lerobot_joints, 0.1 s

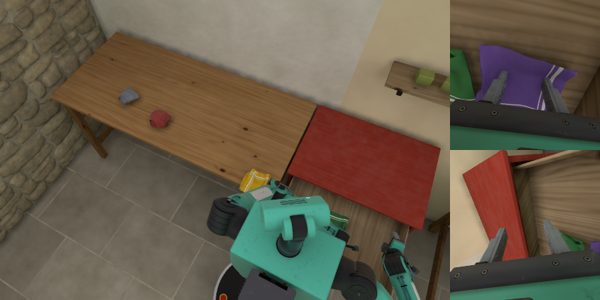R joints -44 59 14 137 15 -46 139, 419 -408 887, 76 1 -65, -65 -1 -76, 60. L joints 49 -12 -107 74 52 -74 7, 332 -207 648, 0 -1 -100, -100 -1 0, 56. Torso joints 666. Base. Camera -278 9 2385, 44 27 -85, 47 -88 -4
{"right_j1.pos": -44.3, "right_j2.pos": 59.1, "right_j3.pos": 14.1, "right_j4.pos": 137.4, "right_j5.pos": 15.1, "right_j6.pos": -46.0, "right_j7.pos": 138.5, "right_grip.pos": 55, "left_j1.pos": 48.7, "left_j2.pos": -11.9, "left_j3.pos": -106.6, "left_j4.pos": 73.6, "left_j5.pos": 51.9, "left_j6.pos": -74.3, "left_j7.pos": 7.2, "left_grip.pos": 51, "t1.pos": 666.1, "forward.pos": 0.0, "left.pos": 0.0, "turn_left.pos": 0.0}

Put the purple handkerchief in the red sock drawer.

{"right_j1.pos": -44.3, "right_j2.pos": 59.1, "right_j3.pos": 14.1, "right_j4.pos": 137.4, "right_j5.pos": 15.1, "right_j6.pos": -46.1, "right_j7.pos": 138.5, "right_grip.pos": 55, "left_j1.pos": 49.2, "left_j2.pos": -11.6, "left_j3.pos": -106.2, "left_j4.pos": 74.9, "left_j5.pos": 51.9, "left_j6.pos": -75.1, "left_j7.pos": 7.8, "left_grip.pos": 51, "t1.pos": 666.0, "forward.pos": -0.1, "left.pos": 0.0, "turn_left.pos": 0.0}
